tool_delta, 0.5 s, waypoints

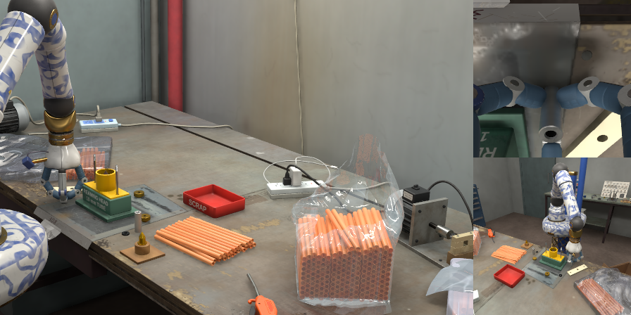R -410 710 1760, 0 100 0, -17 0 98, 10, tips 0 -14 132, 11 6 132, -11 6 132. Base. Camera 718, 1 32 95, 100 -2 0

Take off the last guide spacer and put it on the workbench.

R500500499500500500505t500498500i503502500m497502500
